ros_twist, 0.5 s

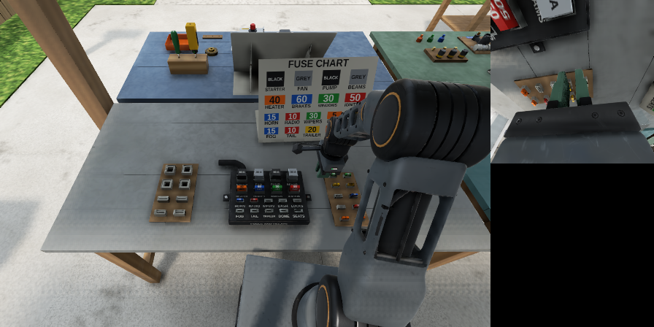R 472 -14 72, 0 1 -100, 99 14 0, 14. Base. Head 8 54. Camera 13 177 703, 58 8 -81, 14 -99 0

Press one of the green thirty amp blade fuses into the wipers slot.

twist: {linear: {x: 0.050, y: -0.088, z: -0.042}, angular: {x: 0.00, y: 0.00, z: 0.00}}
gripper: {position: 0.014}
cmd_vel: {linear: {x: 0.000, y: 0.000}, angular: {z: 0.000}}
head: {pan: 0.00, tilt: 0.00}
